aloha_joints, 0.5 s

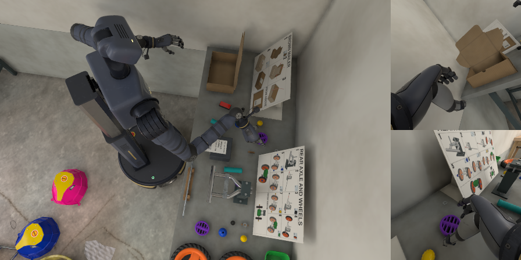R joints 15 17 -10 92 -29 -88 122, 575 -401 65, 59 -15 -79, -24 -97 0, 65, tips 15 -8 124, 15 101 125, 6 44 75, -10 40 66, -22 39 59. L joints -45 56 8 132 -37 -10 82, 409 271 155, 60 -23 -77, -71 28 -64, 60, tips 15 -9 125, 21 -84 125, 4 -84 125, -12 -85 122, -28 -87 109. Torso joints 715. Base. Camera 40 -637 1386, 17 31 -94, 88 -48 0
[-0.783, 0.985, 0.132, 2.305, -0.638, -0.172, 1.436, 0.62, 0.015, -0.009, 0.125, 0.021, -0.084, 0.125, 0.004, -0.084, 0.125, -0.012, -0.085, 0.122, -0.028, -0.087, 0.109, 0.261, 0.299, -0.178, 1.611, -0.510, -1.536, 2.133, 0.68, 0.015, -0.008, 0.124, 0.015, 0.101, 0.125, 0.006, 0.044, 0.075, -0.010, 0.040, 0.066, -0.022, 0.039, 0.059, 0.715, 0.000, 0.000, 0.000]

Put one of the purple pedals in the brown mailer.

[-0.783, 0.984, 0.132, 2.305, -0.638, -0.171, 1.436, 0.63, 0.015, -0.009, 0.125, 0.021, -0.084, 0.125, 0.004, -0.085, 0.125, -0.012, -0.085, 0.122, -0.028, -0.087, 0.109, 0.266, 0.287, -0.180, 1.569, -0.522, -1.512, 2.158, 0.67, 0.015, -0.008, 0.124, 0.015, 0.100, 0.125, 0.006, 0.044, 0.075, -0.010, 0.040, 0.066, -0.021, 0.039, 0.059, 0.714, 0.000, 0.000, 0.000]
